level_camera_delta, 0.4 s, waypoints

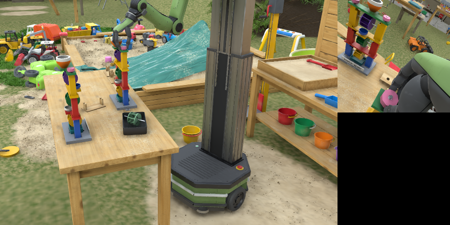R -223 445 1756, 7 99 -13, -91 1 -41, 19, tips 14 28 124, 20 66 126, 4 59 123, -12 57 121. Base. Camera 776, 1 42 91, 100 -1 0

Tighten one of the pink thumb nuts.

R501500496498502499512t500493500i500507500m500510501r500510500 B500500501
